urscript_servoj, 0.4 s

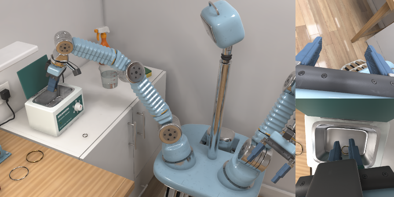R joints 60 8 34 44 -36 99 29, 330 -636 174, 10 -34 -93, -96 -28 0, 19. L joints 5 -33 0 116 15 60 138, 352 253 115, 61 -42 -68, -48 -87 11, 94. Torso joints 252. Camera 1245 274 921, -75 -37 -55, -45 89 0
servoj([1.0504, 0.1401, 0.5888, 0.7648, -0.6360, 1.7320, 0.5063]) # right
rq_move(202) # right
servoj([0.0929, -0.5675, 0.0000, 2.0209, 0.2536, 1.0550, 2.4126]) # left
rq_move(0) # left
set_torso([0.252])

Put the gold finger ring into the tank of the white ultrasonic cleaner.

servoj([1.1456, 0.0897, 0.5419, 0.9707, -0.5096, 1.5878, 0.5121]) # right
rq_move(224) # right
